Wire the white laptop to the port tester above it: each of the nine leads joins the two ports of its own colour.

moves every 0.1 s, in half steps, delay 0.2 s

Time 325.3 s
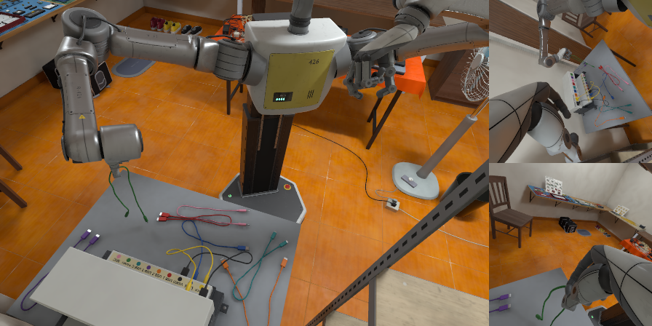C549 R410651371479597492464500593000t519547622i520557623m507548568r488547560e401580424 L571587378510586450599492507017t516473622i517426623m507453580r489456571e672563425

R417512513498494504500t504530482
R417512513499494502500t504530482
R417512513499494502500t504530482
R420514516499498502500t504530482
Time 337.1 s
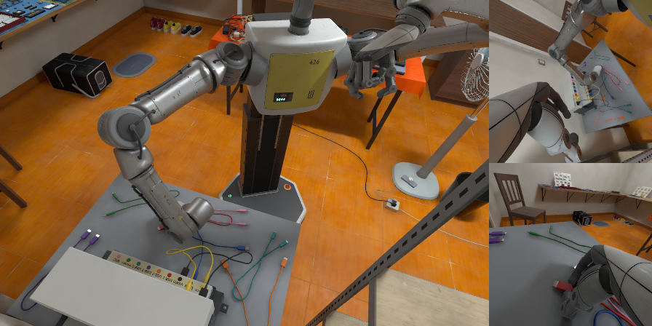C549 R434728369462590478455503589003t517537623i519565624m507547580r489544571e428613376 L571587378510586451599492507017t516473622i517426623m507453580r489456571e672563425

R513426482500486500500t500508497i501493496m500500497r500500497
R525418459500472500500t500509497i501492496m500500497r500500497
R544434428501454498500t501511496i502489495m500500497r500500497
R557460405502442496500t501513495i503487494m500500497r500501497e544470467
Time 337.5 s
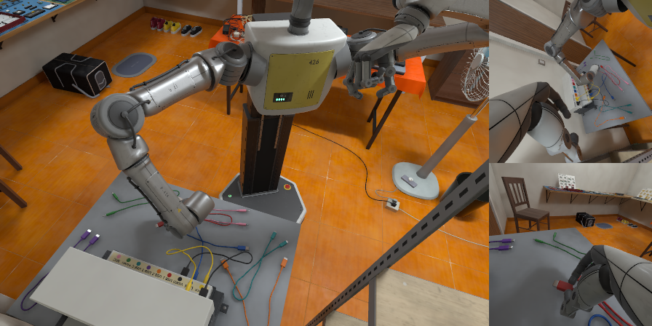C549 R436717366464590475449503586002t518538622i519565623m507547575r489544567e425606378 L571587378510586451599492507017t516473622i517426623m507453580r489456571e672563425

R563476392502434496500t501515494i503485493m500500497r500501497e556480460
R561484391499434497500t501517493i503484492m500500497r500501497
R549504408499446497500t502519492i503482490m500500497
R533522434499462497500t501519492m500501497r500501498
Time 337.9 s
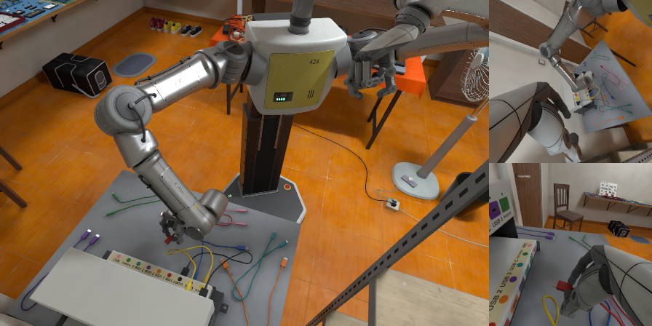C549 R447709345480591465419504558001t518538622i520564623m507548571r489545563e432599373 L571587378510586451599492507017t516473622i517426623m507453580r489456571e672563425

R516536461498478499500t502520492i504481490
R503536484t502520491i504481490r500501499
R497524497t502520491
Rt502518493i504483492r500501500
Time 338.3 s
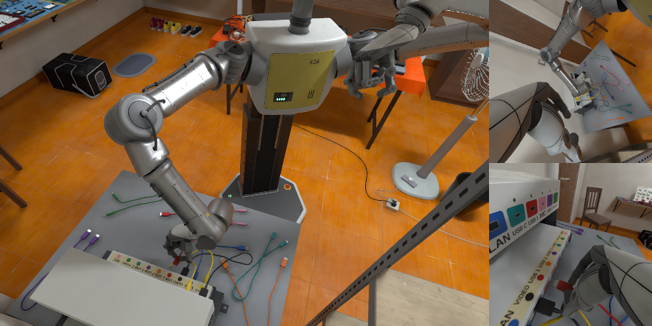C549 R454714332489591461407505537002t518538622i519564623m507548568r489546560e439600369 L571587378510586451599492507017t516473622i517426623m507453580r489456571e672563425

Rt501513496i502488495m500500499
R501498503500500500500t501509497i500492496
Rt501510497i498490496
Rt501513495i501488494
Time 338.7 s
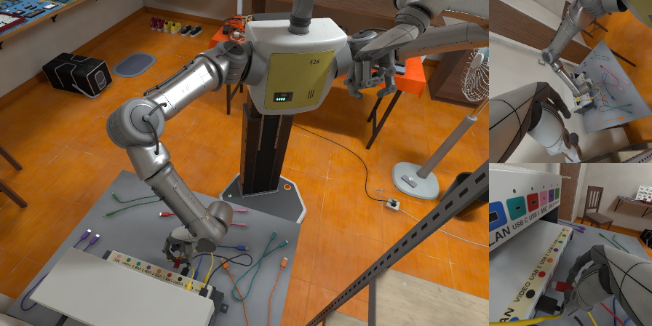C549 R453715332490591460407506537002t518538622i521564623m507549567r489547560e439603368 L571587378510586451599492507017t516473622i517426623m507453580r489456571e672563425

Rt501510497i501490496
Rt501510497
Rt501510497
Rt501510496
